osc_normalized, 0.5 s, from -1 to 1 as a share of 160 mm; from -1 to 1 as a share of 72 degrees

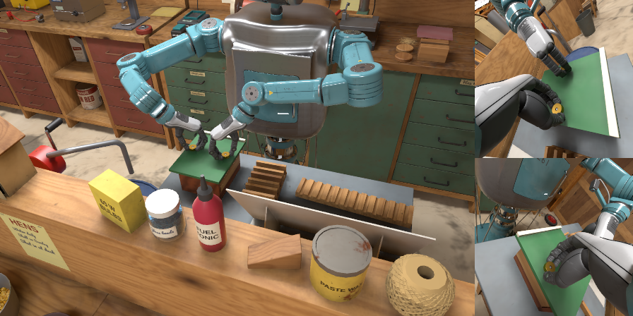R 436 -166 119, 0 0 -100, -40 92 0, 18, tips 14 30 124, 24 63 125, 7 63 124. L 437 -49 119, 0 1 -100, -62 78 1, 18, tips 16 -30 124, 24 -63 125, 7 -64 124. Base. Camera 1220 353 835, -69 -32 -64, -37 93 -6

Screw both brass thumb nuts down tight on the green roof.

[0.001, -0.002, -0.004, -0.003, -0.001, -0.592, 0.93, 0.000, 0.000, 0.000, 0.000, -0.006, 0.002, 0.000, 0.000, 0.000, -0.002, -0.002, 0.004, 0.003, 0.006, -0.587, 0.93, -0.006, -0.006, 0.002, -0.002, 0.010, 0.001, 0.000, 0.009, -0.003, 0.000, 0.000, 0.000]
